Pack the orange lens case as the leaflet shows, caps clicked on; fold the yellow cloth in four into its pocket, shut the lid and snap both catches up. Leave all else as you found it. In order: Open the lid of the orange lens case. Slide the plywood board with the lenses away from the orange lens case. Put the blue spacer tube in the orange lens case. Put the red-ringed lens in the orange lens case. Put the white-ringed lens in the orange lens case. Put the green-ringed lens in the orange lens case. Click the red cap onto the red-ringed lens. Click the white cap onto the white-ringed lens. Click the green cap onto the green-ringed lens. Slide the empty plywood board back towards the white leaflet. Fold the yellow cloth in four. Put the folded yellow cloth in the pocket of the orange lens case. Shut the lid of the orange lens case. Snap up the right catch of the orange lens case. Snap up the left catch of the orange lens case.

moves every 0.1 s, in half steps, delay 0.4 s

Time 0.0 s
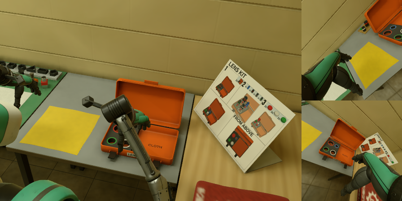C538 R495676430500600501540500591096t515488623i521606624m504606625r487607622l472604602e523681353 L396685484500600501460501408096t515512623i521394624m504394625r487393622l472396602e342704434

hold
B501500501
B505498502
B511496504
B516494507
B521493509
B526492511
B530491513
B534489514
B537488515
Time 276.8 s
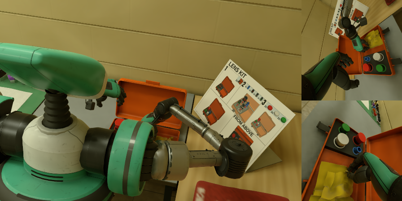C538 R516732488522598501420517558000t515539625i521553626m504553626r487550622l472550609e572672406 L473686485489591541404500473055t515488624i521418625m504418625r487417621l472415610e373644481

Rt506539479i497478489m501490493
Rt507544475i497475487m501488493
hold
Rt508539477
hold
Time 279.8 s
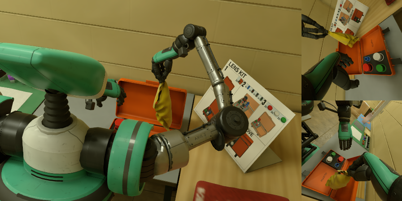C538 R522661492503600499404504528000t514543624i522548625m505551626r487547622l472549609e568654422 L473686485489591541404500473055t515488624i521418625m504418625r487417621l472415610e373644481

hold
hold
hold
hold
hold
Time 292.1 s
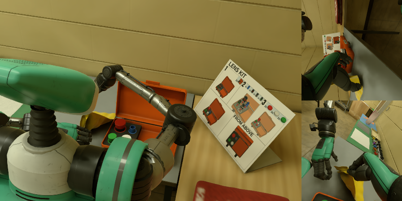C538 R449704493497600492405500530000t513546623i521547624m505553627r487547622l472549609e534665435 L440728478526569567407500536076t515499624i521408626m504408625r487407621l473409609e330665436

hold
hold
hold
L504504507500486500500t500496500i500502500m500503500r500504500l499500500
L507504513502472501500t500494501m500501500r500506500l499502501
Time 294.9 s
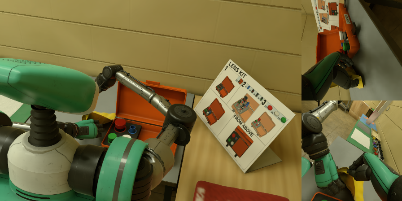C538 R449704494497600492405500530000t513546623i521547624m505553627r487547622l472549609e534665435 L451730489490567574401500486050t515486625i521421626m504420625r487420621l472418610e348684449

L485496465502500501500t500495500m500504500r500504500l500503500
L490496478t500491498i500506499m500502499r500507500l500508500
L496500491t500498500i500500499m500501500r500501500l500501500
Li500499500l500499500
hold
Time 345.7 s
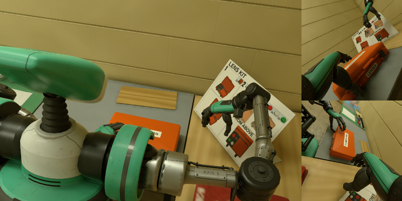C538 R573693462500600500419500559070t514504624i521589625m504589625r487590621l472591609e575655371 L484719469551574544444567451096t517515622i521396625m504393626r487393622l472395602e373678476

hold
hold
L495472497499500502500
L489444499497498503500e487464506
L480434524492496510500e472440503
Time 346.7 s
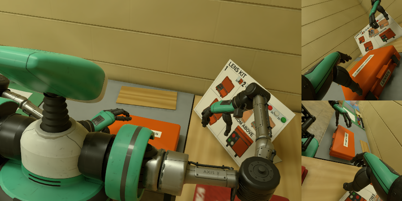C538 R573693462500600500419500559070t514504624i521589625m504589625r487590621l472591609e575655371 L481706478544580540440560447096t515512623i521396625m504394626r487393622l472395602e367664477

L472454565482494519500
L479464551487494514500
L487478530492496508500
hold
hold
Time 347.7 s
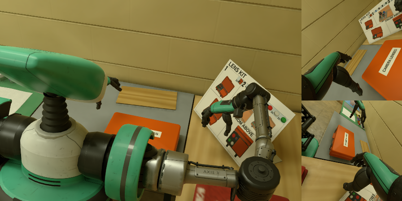C538 R573693462500600500419500559070t514504624i521589625m504589625r487590621l472591609e575654371 L471690501524594524435534432096t515512623i521396625m504394626r487393622l472395602e358643471

hold
hold
hold
hold
hold
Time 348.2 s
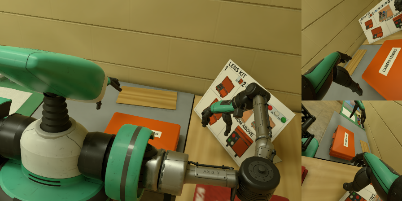C538 R573693462500600500419500559070t514504624i521589625m504589625r487590621l472591609e575654371 L471690501524594524435534432096t515512623i521396625m504394626r487393622l472395602e358643472

done
